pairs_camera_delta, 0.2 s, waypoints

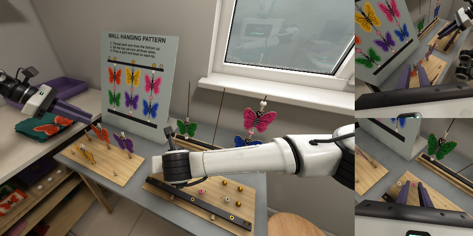R -16 166 554, -6 25 97, 100 -5 8, 28. L -345 2 559, 66 42 62, 34 57 -75, 23. Base. Camera 1252, 0 -80 -60

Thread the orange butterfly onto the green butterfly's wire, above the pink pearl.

R: position x=-1 y=+9 z=+17 | L: position x=+0 y=+1 z=+0 rotation rx=-0.1 ry=+0.0 rz=+0.0 | base forward=+0 left=+0 turn_left=+0.0
